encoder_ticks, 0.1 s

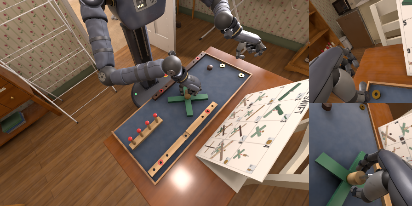R joints 41 23 -46 96 52 -80 -13, 522 -61 77, -6 -13 -99, 48 86 -15, 36, tips 15 21 124, 24 72 125, 7 73 125, -10 39 64, -21 39 59. L joints 34 39 -44 112 -2 -91 86, 589 259 141, 36 3 -93, -71 -64 -29, 22, tips 16 -21 107, 17 -72 108, 6 -43 74, -10 -40 66, -21 -39 59. Torso joints 678. Base. Camera 811 -358 659, -50 19 -85, 55 82 -14
2515,2314,1522,3136,2638,1140,1897,36,15,21,124,24,72,125,7,73,125,-10,39,64,-21,39,59,2435,2490,1543,3322,2031,1013,3026,22,16,-21,107,17,-72,108,6,-43,74,-10,-40,66,-21,-39,59,678,0,0,2048

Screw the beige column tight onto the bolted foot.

2586,2297,1483,3031,2804,1096,1577,37,16,21,124,24,72,125,7,73,125,-10,40,66,-21,39,60,2435,2490,1544,3321,2031,1013,3026,22,16,-21,107,17,-73,108,6,-43,73,-10,-40,66,-21,-39,58,678,0,0,2048
